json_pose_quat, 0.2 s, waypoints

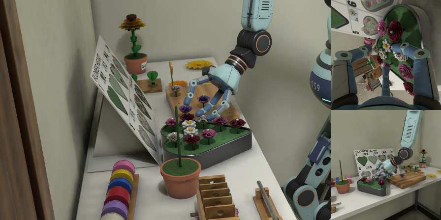R 538 131 885, 76 19 -62, -64 34 -69, 63, tips 0 -44 147, 31 6 143, -38 22 146. Base. Camera 1031 1393 1442, -28 -89 -37, -94 33 -8
{"arm": {"position": [0.538, 0.131, 0.885], "rotation": [0.399, -0.549, 0.713, -0.175], "gripper": 0.063, "thumb": [0.000, -0.044, 0.147], "index": [0.031, 0.006, 0.143], "middle": [-0.038, 0.022, 0.146]}, "base": [0.000, 0.000, 0.000]}

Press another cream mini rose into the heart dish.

{"arm": {"position": [0.538, 0.132, 0.886], "rotation": [0.398, -0.548, 0.716, -0.169], "gripper": 0.081, "index": [0.048, 0.036, 0.147]}}
